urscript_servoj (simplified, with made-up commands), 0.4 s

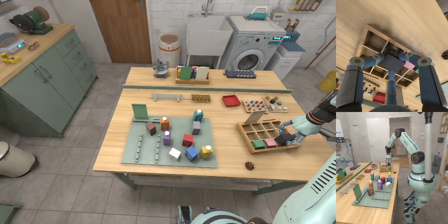R joints 42 34 94 6 47 -147, 384 -363 94, 0 -1 -100, -18 98 -1, 38, tips 0 -27 146, 23 13 146, -24 13 146. Torso joints 288. Base. Camera 47 214 683, 62 3 -78, 5 -100 0
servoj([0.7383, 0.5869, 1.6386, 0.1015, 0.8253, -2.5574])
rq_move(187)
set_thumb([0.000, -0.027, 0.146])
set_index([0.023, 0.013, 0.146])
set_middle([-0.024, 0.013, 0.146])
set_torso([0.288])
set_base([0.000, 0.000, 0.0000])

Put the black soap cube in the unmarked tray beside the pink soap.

servoj([0.7393, 0.6118, 1.6551, 0.1149, 0.7785, -2.5622])
rq_move(213)
set_thumb([0.000, -0.018, 0.143])
set_index([0.010, 0.006, 0.141])
set_middle([-0.011, 0.006, 0.141])
